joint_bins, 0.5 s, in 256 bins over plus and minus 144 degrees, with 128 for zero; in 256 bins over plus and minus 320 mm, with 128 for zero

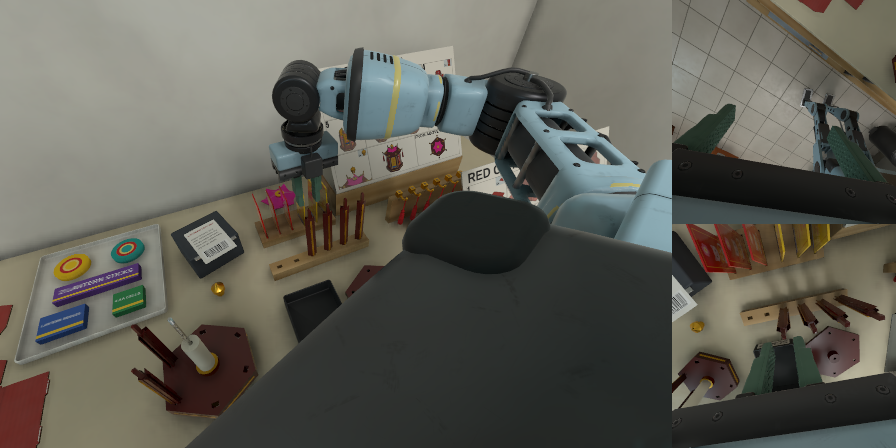R joints 99 58 -81 99 86 -92 60, 490 -342 991, 0 1 -100, -33 -94 0, 24. L joints 130 90 -82 132 -69 112 -134, 279 403 1147, 0 0 -100, 0 -100 0, 110. Torso joints 473. Base. Head -45 46. Camera 125 -57 1394, 49 -49 -72, -71 -71 0

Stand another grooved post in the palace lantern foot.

125 128 127 128 126 131 128 55 128 128 128 128 128 128 128 255 128 128 128 128 128 128
